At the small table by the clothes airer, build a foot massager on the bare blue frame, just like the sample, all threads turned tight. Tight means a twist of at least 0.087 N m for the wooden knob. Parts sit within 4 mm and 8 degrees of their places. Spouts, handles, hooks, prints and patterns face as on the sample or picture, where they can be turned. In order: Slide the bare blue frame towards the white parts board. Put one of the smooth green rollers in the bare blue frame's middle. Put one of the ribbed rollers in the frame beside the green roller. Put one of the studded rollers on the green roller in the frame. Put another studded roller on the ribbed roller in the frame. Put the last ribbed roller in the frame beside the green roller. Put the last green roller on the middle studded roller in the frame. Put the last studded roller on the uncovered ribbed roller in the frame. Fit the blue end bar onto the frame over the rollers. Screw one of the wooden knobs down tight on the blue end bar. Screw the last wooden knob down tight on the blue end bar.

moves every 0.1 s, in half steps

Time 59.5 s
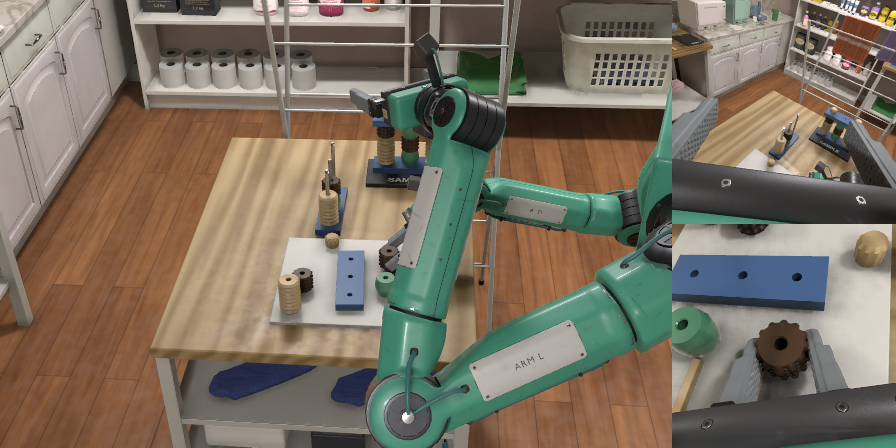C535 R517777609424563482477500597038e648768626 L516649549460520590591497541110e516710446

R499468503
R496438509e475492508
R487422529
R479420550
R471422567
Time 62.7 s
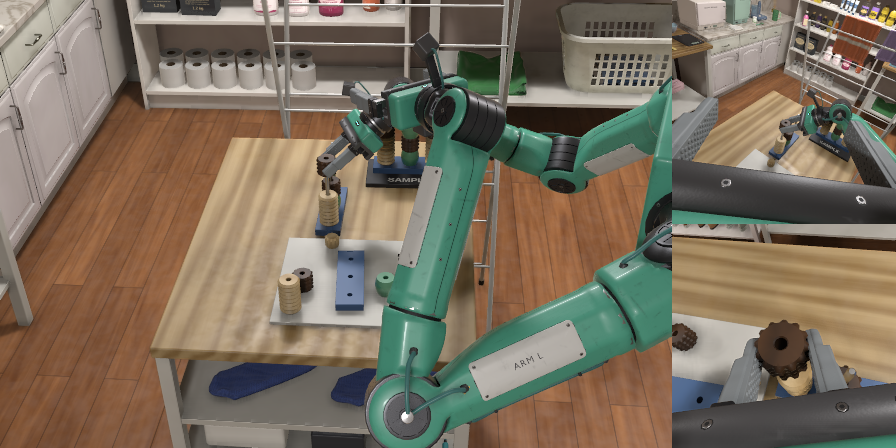C535 R487745645425563480475500597038e613746644 L516649549460520590591497541110e516710446

R502548499
R503552498
R504542500
R503528501
R502514499500500500510
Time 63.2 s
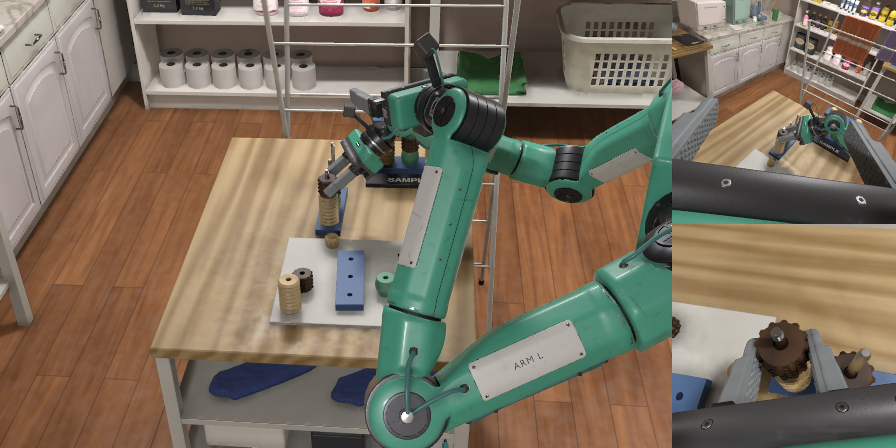C535 R487757645425563480475500597038e616750641 L516649549460520590591497541110e516710446

R502504499500500500507
hold
hold
hold
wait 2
R518474503
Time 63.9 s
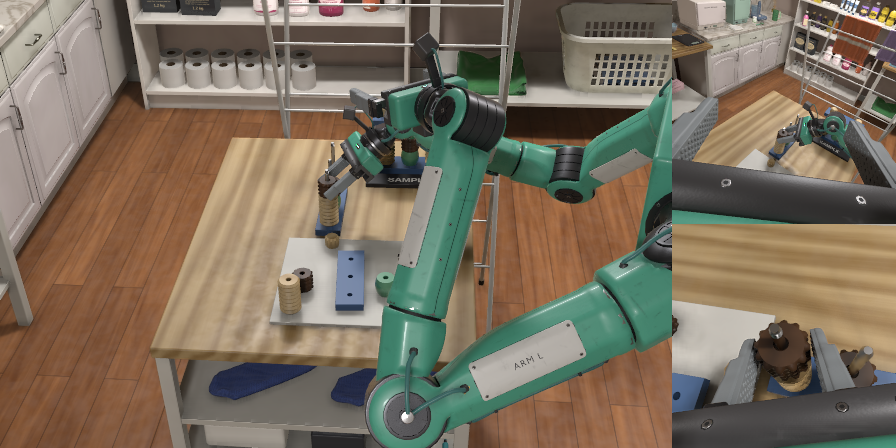C535 R487757645425563480475500597045e616750641 L516649549460520590591497541110e516710446

R534448505
R543430502
R540424489501500502516e509494515
R519432458499498503500e491498496
R493448424498496504500e474502481
